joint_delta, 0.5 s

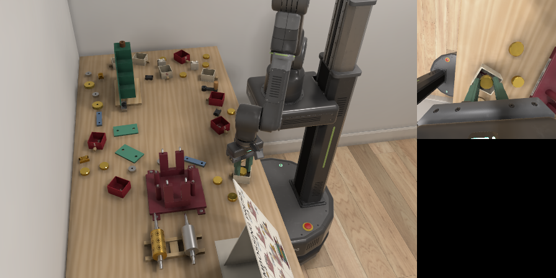R joints -63 46 104 0 30 -43, 302 340 41, 0 0 -100, 96 29 0, 30. Torso joints 487. Base. Camera 628 1318 1097, -15 -73 -67, -98 19 2

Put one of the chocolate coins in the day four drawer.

R500520498500483500505 B500500500
